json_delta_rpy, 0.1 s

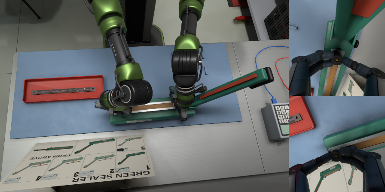R 661 -144 948, 0 1 -100, 20 98 1, 16, tips 0 -20 128, 12 13 130, -12 13 130. L 655 90 949, -2 0 -100, 99 14 -2, 16, tips 0 19 129, 12 -14 130, -12 -14 130. Base. Camera 877 -108 1756, -31 9 -95, 10 99 6

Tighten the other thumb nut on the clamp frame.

{"right": {"position": {"x": -0.3, "y": 0.7, "z": -0.1}, "rotation": {"roll": -0.2, "pitch": 0.1, "yaw": -0.5}, "grip": 0.01}, "left": {"grip": 0.01}}
